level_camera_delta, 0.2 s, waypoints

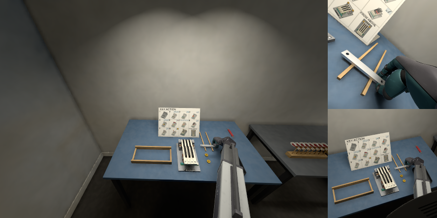R 470 848 655, 1 100 6, 3 -6 100, 16, tips 16 32 122, 24 63 123, 7 63 123, -8 28 65, -17 31 56. Base. Camera 872, 0 56 83, 100 0 0

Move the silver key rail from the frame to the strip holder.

R500500500500500500501t500499499i500502500m500502500r500500499l501500500 B500500500
